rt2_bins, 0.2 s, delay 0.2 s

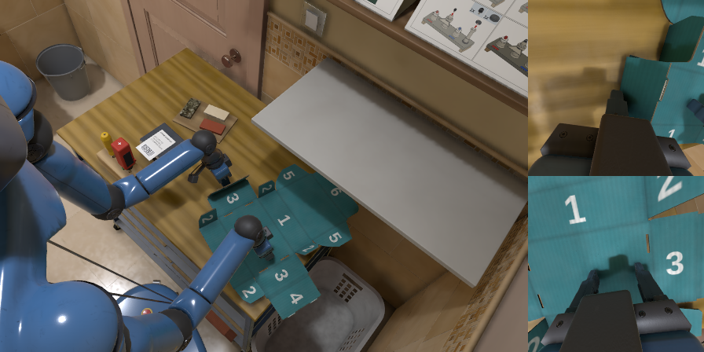R 520 -13 18, 28 2 -96, 7 -100 0, 66. L 515 242 42, 22 -17 -96, 5 -98 18, 0. Base. Camera 212 -401 1241, 31 43 -85, 87 -49 7

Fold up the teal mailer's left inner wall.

0 128 128 128 128 128 128 76 129 106 142 128 128 128 254 128 128 128
